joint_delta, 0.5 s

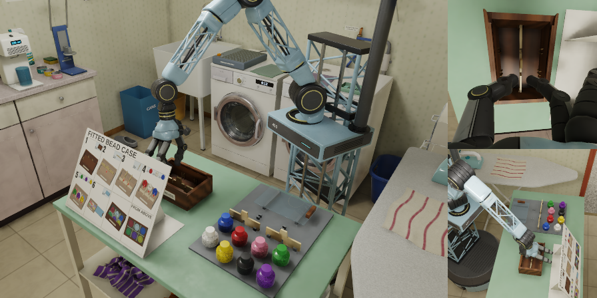R joints 25 30 22 109 0 42 -27, 678 -35 940, 2 19 -98, 94 34 8, 15, tips 0 -20 175, 30 124 157, 0 18 178, -30 124 157. Torso joints 469. Camera 1099 1036 1670, -45 -74 -51, -86 51 1

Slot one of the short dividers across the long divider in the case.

R484489517523487488478518t500490500i500500500m500509500r500500500
